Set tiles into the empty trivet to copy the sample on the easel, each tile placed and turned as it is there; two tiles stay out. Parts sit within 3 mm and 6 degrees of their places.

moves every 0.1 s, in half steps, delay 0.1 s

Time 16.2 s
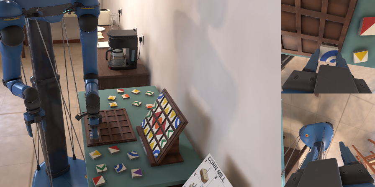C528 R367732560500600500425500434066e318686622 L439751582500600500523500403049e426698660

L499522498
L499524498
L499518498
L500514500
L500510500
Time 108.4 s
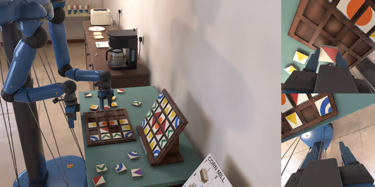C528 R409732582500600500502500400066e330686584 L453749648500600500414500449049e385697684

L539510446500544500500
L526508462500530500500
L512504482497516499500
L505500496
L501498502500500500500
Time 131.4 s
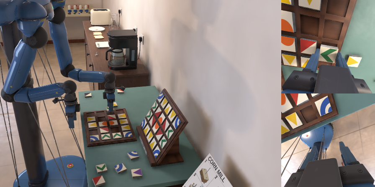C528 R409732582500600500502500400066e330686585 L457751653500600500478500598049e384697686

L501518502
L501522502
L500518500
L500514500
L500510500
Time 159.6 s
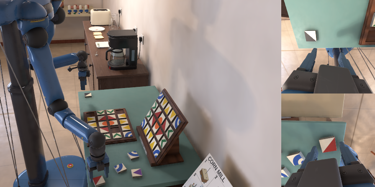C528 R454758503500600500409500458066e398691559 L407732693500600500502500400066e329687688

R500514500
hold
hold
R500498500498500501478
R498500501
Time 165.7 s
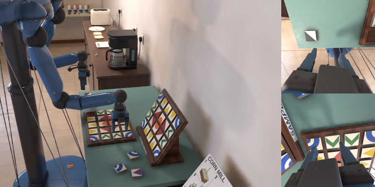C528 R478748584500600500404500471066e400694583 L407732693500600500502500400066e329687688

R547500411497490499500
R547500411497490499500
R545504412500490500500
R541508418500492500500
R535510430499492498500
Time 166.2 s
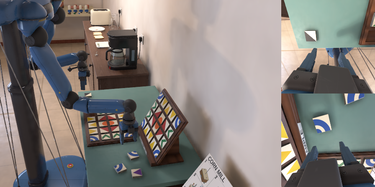C528 R492749558499600501408500462066e414688574 L407732693500600500502500400066e329687688

R527510449
R516508470497498499500
R505502490498498501500
R500498500
hold
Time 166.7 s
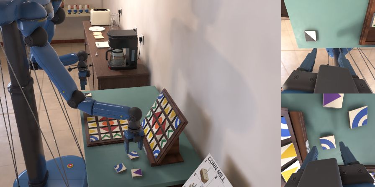C528 R496751550499600500409500459066e419685571 L407732693500600500502500400066e329687688

R500500500
R500510500
R500524500499500498500
R500534500499498498500
R500536500
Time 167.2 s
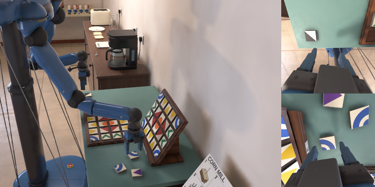C528 R496755550500600500409500458066e419685571 L407732693500600500502500400066e329687688

R500528500
R500518500
R500508500
hold
hold
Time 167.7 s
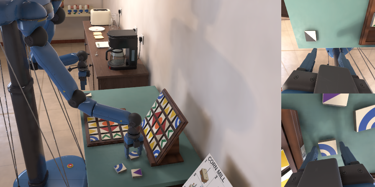C528 R496760550500600500409500458066e420684571 L407732693500600500502500400066e329687688

R498500501500500500478
hold
hold
hold
hold
hold
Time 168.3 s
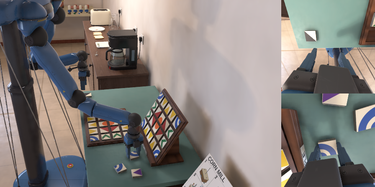C528 R496760550500600500409500458050e420684571 L407732693500600500502500400066e329687688

R500490500
R500474500500500500490
R500464506
R496460519500502500500
R490460540
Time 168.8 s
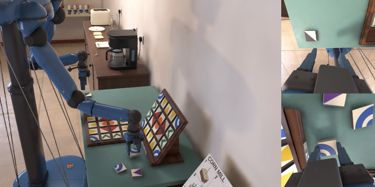C528 R495752553501600499409500459049e418686572 L407732693500600500502500400066e329687688

R485466566500504500500
R482478586501506502500
R479488596501506502500
R479496600500506500500
R477500601500506500500
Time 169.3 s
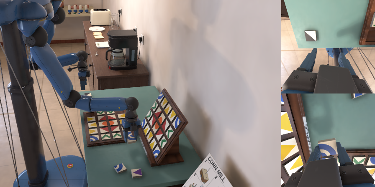C528 R490748578500600499407500464049e410690581 L407732694500600500502500400066e329687688

R477500601502506499500
R477498601502506499500
R478500603
R478498603501504502500
R477500601501506502500
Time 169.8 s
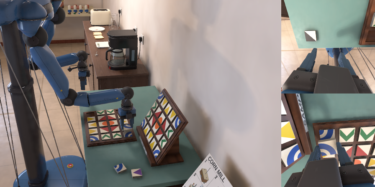C528 R484748603500600499405500468049e406692589 L407732693500600500502500400066e329687688

R477500601502506499500
R478500603502506499500
R478498603502506499500
R478498603500506500500
R479500600500506500500
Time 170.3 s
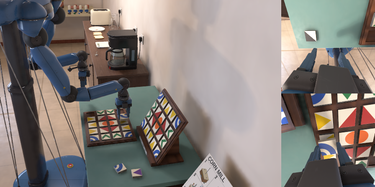C528 R477748635500600499403500474049e406691598 L407732693500600500502500400066e329687688

R478504599502506499500
R481510593503506501500
R483512577
R488508558502502499500
R492506535
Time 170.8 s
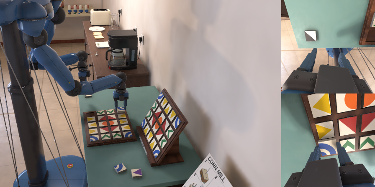C528 R473751655500600499403500478049e408687608 L407732694500600500502500400066e329687688

R497502514500502500500
hold
hold
hold
R499510498
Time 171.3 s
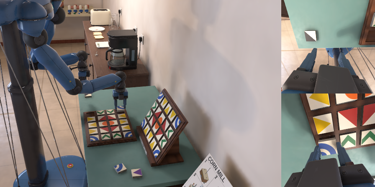C528 R473751657500600500402500479049e409687609 L407732693500600500502500400066e329687688

R499520496
R499522496
R499518498
R500514500502500499500
R500512500
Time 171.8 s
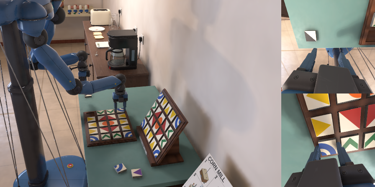C528 R473756657501600500402501478049e409687609 L407732694500600500502500400066e329687688

hold
R499506498500502500510
R499506498500502500506
hold
hold
hold
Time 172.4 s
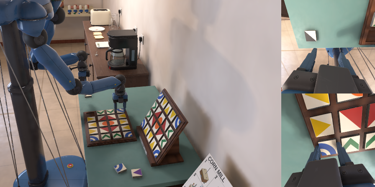C528 R472757656500600500402500479055e409687609 L407732694500600500502500400066e329687688

R502500499500500500500
R500496500
R500484500
R499472498
R501466485
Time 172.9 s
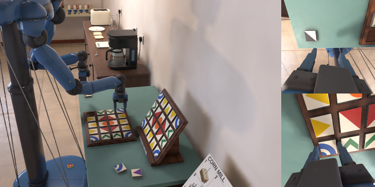C528 R473753656500600500402501479055e408687609 L407732694500600500502500400066e329687688

R502468467500498500511
R503476441500496500500
R503482419500494500500
R503490404498494501500
R505496397498492501500
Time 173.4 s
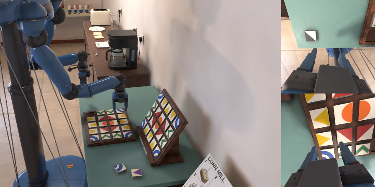C528 R474748638501600500403501475066e403691599 L407732693500600500502500400066e329687688

R505500397500492500500
R503500398500494500500
R505500397498494501500
R505500397498492501500
R505502397498492501500
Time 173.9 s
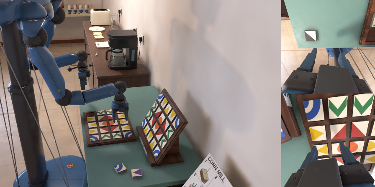C528 R475748607500600501406500467066e397695589 L407732694500600500502500400066e329687688

R505500397498494501500
R505500397498494501500
R505500397500492500500
R505500397500492500500
R505500397497494499500
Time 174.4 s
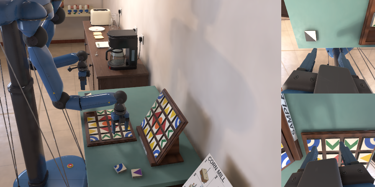C528 R476748581500600501408500461066e396695583 L407732693500600500502500400066e329687688

R508498398497494499500
R507498396498494501500
R505500397498494501500
R505500397500492500500
R505500397500492500500
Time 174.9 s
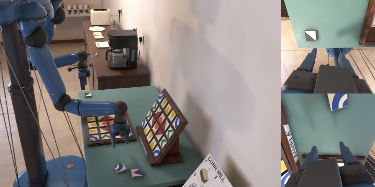C528 R478748550500600501411500455066e401693575 L407732694500600500502500400066e329687688

R506502399497494499500
R505508403497494499500
R504512411498494501500
R505510429498496501500
R503508454500496500500
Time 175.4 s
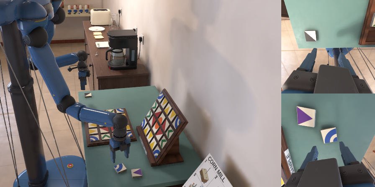C528 R479750528500600500413500451066e408689565 L407732693500600500502500400066e329687688

R502504478
hold
R500498500
hold
R500502500
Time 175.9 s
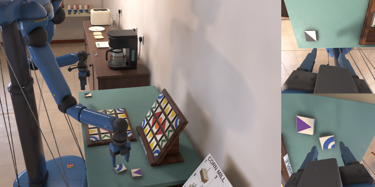C528 R479751525500600500414500450066e409688564 L407732694500600500502500400066e329687688

R503516501497502499500
R503530501
R501536502
R501532502
R500522500
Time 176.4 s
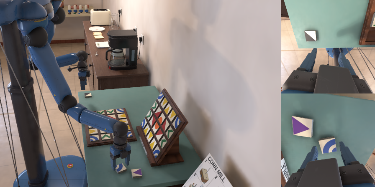C528 R479758525500600499413500450066e410688564 L407732693500600500502500400066e329687688

R500512500
R500506500
hold
hold
R500498500500500500478
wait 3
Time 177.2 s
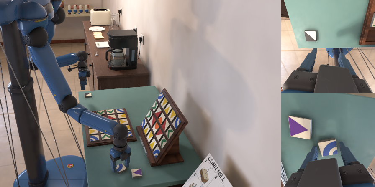C528 R479760525500600499413500450066e410688564 L407732693500600500502500400066e329687688

hold
hold
R500498500
R500484500
R498468501500500500490
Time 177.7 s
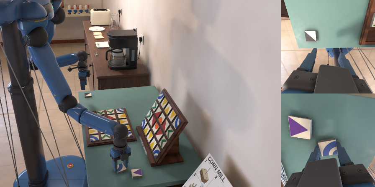C528 R479760525500600499413500450050e410688564 L407732693500600500502500400066e329687688

R494458511
R489458526500502500500
R477464550500504500500
R468472573500506500500
R461484586501506502500
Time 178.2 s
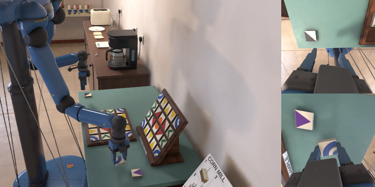C528 R476749533501600499412500452049e402692570 L407732693500600500502500400066e329687688

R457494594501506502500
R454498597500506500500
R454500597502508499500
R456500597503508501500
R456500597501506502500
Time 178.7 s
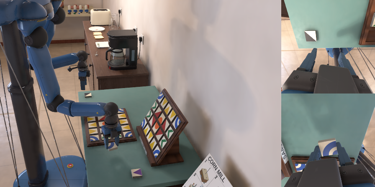C528 R464748559501600499409500458049e385697581 L407732694500600500502500400066e329687688

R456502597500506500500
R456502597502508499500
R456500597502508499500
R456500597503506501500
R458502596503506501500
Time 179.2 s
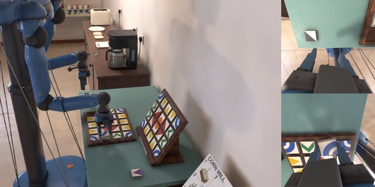C528 R452748585501600499407500464049e371698583 L407732694500600500502500400066e329687688

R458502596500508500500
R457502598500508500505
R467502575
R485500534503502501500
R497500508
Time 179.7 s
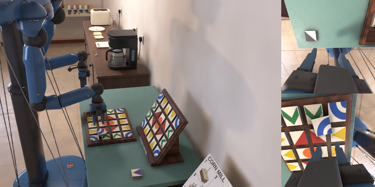C528 R441748608500600498405500469045e367697580 L407732694500600500502500400066e329687688

hold
R501500497500500500522
R506500487
R513500472503500501500
R522500451
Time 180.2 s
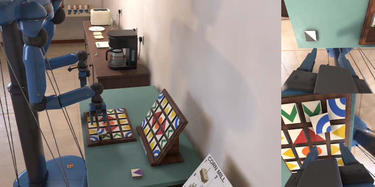C528 R443748605500600500405500470067e367697581 L407732694500600500502500400066e329687688

R530500435500498500500
R528500440
R520500458
R508500477
R502500493
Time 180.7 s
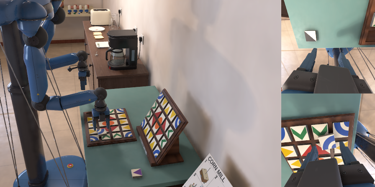C528 R448748592500600500405500469067e370698583 L407732693500600500502500400066e329687688

hold
hold
R502510499500496500500
R502522499502494499500
R500522500
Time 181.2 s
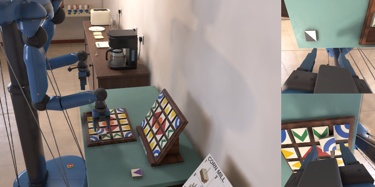C528 R449751592500600500406500466067e369698583 L407732693500600500502500400066e329687688

R500514500
R498510501
R500510500
R500506500
hold
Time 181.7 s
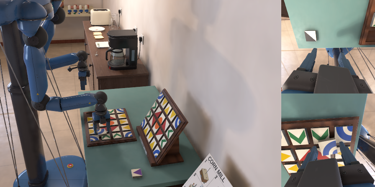C528 R449754592500600500406500466067e369698583 L407732694500600500502500400066e329687688

R500500500500500500478
hold
hold
hold
hold
hold
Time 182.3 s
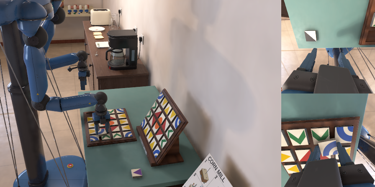C528 R449754592500600500406500466050e369698583 L407732693500600500502500400066e329687688

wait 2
R500496500
R500482500500500500490
R499470503
R492474518
R482484537500502500500
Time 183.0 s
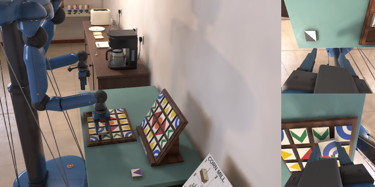C528 R448749594500600500406500466050e369698583 L407732693500600500502500400066e329687688

R474492555500504500500
R469496570500504500500
R465498580500504500500
R462498585501506502500
R461498586503506501500
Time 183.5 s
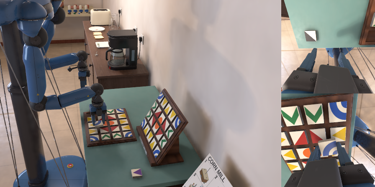C528 R440748611501600499405500470049e367697580 L407732693500600500502500400066e329687688

R461500586502506499500
R461502586502506499500
R462504585503506501500
R464508583501506502500
R468510577501506502500
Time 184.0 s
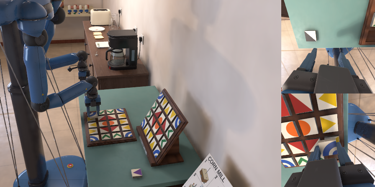C528 R429749636500600499403500476049e372698581 L407732693500600500502500400066e329687688

R474510560
R481508540502502499500
R491504521502502499500
hold
hold
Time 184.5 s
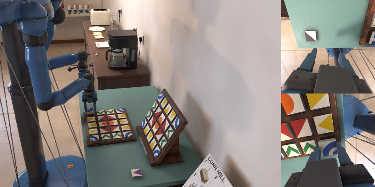C528 R424751646500600500402500478049e374698583 L407732694500600500502500400066e329687688

hold
R500510500
R500522500
R500524500
R500518500
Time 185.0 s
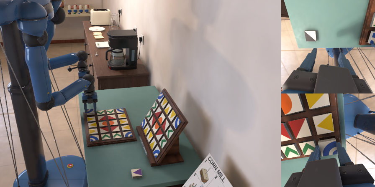C528 R424755646500600500402500478049e374698583 L407732694500600500502500400066e329687688

R500514500
R500510500
R500506500
R500504500501500502510
R500502500501500502506
